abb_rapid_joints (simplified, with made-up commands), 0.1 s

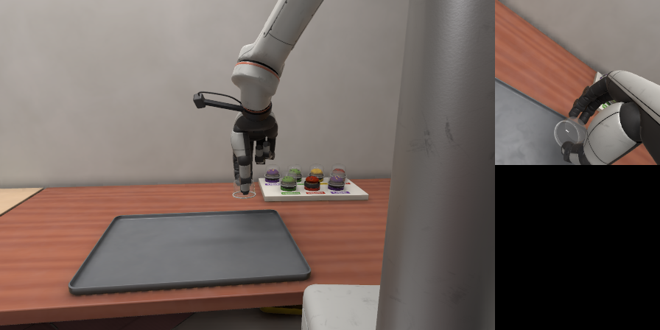R joints -33 13 118 -60 26 68, 579 275 919, 3 0 -100, 100 7 3, 43, tips 21 34 176, 34 98 178, 9 98 177, -14 58 83, -30 58 75. Torso joints 491. Base. Camera -215 249 1143, 97 2 -22, 3 -100 0
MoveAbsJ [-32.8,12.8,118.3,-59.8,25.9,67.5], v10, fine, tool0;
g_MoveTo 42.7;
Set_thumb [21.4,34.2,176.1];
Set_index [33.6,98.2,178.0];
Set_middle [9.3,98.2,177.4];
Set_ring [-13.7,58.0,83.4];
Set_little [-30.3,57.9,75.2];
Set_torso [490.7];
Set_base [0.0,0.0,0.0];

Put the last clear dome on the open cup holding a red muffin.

MoveAbsJ [-26.9,15.2,114.6,-52.5,23.0,57.2], v300, fine, tool0;
g_MoveTo 27.5;
Set_thumb [21.5,39.0,175.5];
Set_index [32.8,95.7,177.1];
Set_middle [8.3,95.2,177.4];
Set_ring [-14.7,60.0,81.4];
Set_little [-30.2,58.3,73.7];
Set_base [0.0,0.1,0.0];
